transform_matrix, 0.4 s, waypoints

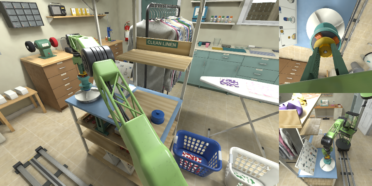R 1055 326 248, 0 0 -100, -95 31 0, 29. Base. Head -17 33. Camera 25 168 667, 80 -25 -55, -29 -96 0
matrix: -0.310 -0.951 -0.003 1.055 -0.951 0.310 0.000 0.326 0.001 0.002 -1.000 0.248; gripper: 0.029
base: 0.000 0.000 0.000
head: -0.298 0.578

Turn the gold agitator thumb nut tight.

matrix: -0.323 -0.946 -0.004 1.055 -0.946 0.323 -0.003 0.325 0.004 0.002 -1.000 0.250; gripper: 0.041
